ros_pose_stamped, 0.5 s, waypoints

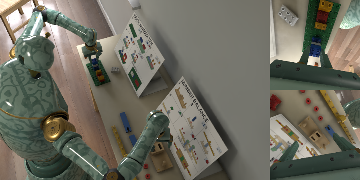R 455 -418 165, 1 0 -100, -81 58 0, 110. L 469 281 67, 0 1 -100, -99 14 0, 31. Base. Camera 94 -888 1374, 29 52 -80, 86 -51 -2
right_pose: {position: {x: 0.4554, y: -0.4183, z: 0.1650}, orientation: {x: -0.457, y: 0.889, z: -0.001, w: 0.003}}
right_gripper: {position: 0.1100}
left_pose: {position: {x: 0.4687, y: 0.2810, z: 0.0666}, orientation: {x: -0.658, y: 0.753, z: 0.002, w: 0.005}}
left_gripper: {position: 0.0306}
base: {forward: 0.0000, left: 0.0000, turn_left: 0.000}

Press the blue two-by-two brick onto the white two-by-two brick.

right_pose: {position: {x: 0.4549, y: -0.4190, z: 0.1640}, orientation: {x: -0.457, y: 0.889, z: 0.000, w: 0.003}}
left_pose: {position: {x: 0.4685, y: 0.2800, z: 0.0567}, orientation: {x: -0.658, y: 0.753, z: 0.002, w: 0.005}}
left_gripper: {position: 0.0000}
base: {forward: 0.0002, left: 0.0003, turn_left: 0.000}
